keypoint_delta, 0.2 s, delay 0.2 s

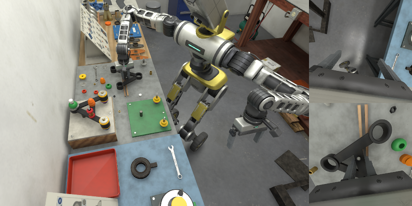R -163 794 861, 0 100 0, -93 0 -37, 26. L 373 628 318, 6 97 -25, -97 0 -23, 110. Base. Camera 836, 3 78 63, 100 -3 0

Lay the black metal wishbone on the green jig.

R515469476471501497525500505 L501500500499501500499501500 B500500500
